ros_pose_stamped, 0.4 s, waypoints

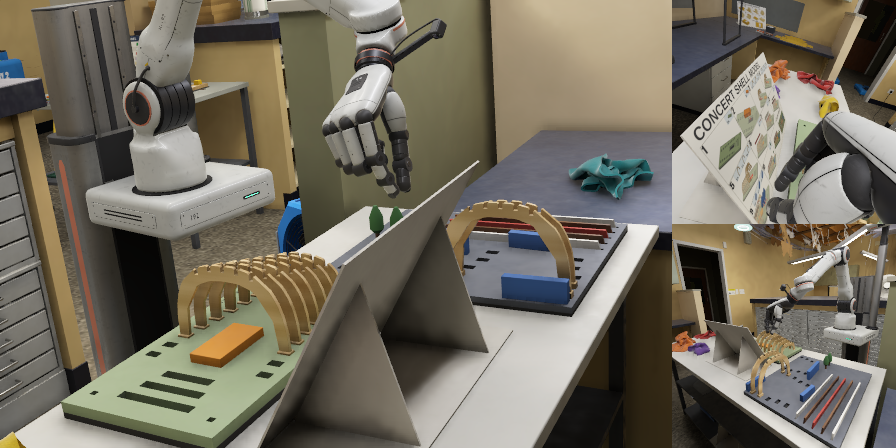R 720 -74 223, 34 -2 -94, 6 -100 4, 0, tips 22 50 176, 23 82 178, 9 62 105, -14 57 94, -30 56 85. Base. Camera 1503 -1082 575, -64 70 -31, 76 65 -10
pose: {position: {x: 0.7197, y: -0.0738, z: 0.2227}, orientation: {x: 0.984, y: 0.033, z: 0.174, w: 0.015}}
gripper: {position: 0.0003}
thumb: {thumb_x: 0.0216, thumb_y: 0.0505, thumb_z: 0.1763}
index: {index_x: 0.0226, index_y: 0.0824, index_z: 0.1783}
middle: {middle_x: 0.0087, middle_y: 0.0617, middle_z: 0.1054}
ring: {ring_x: -0.0144, ring_y: 0.0574, ring_z: 0.0941}
little: {little_x: -0.0305, little_y: 0.0557, little_z: 0.0849}
base: {forward: 0.0000, left: 0.0000, turn_left: 0.000}

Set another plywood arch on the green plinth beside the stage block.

pose: {position: {x: 0.7890, y: 0.0529, z: 0.2153}, orientation: {x: 0.984, y: 0.037, z: 0.176, w: 0.006}}
thumb: {thumb_x: 0.0217, thumb_y: 0.0503, thumb_z: 0.1763}
index: {index_x: 0.0221, index_y: 0.0818, index_z: 0.1783}
middle: {middle_x: 0.0083, middle_y: 0.0619, middle_z: 0.1047}
little: {little_x: -0.0298, little_y: 0.0563, little_z: 0.0842}
base: {forward: -0.0001, left: 0.0000, turn_left: 0.000}
